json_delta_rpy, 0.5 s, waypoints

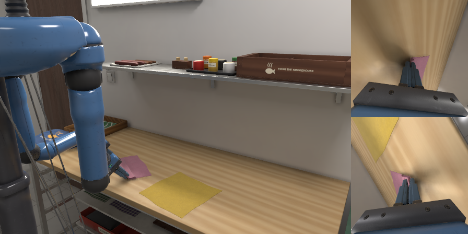R 408 -44 29, 58 -36 -73, -62 39 -68, 6. L 538 159 26, 57 -37 -73, 61 -40 68, 2. Base. Camera -516 -936 724, 80 51 -30, 53 -85 -2

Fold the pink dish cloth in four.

{"right": {"position": {"x": -1.0, "y": 0.4, "z": 0.6}, "rotation": {"roll": -0.1, "pitch": 0.0, "yaw": -0.1}, "grip": 0.20}, "left": {"position": {"x": -1.2, "y": 1.2, "z": 0.9}, "rotation": {"roll": 0.0, "pitch": -0.1, "yaw": 0.1}, "grip": 0.20}, "base": {"forward": 0.0, "left": 0.2, "turn_left": 0.0}}
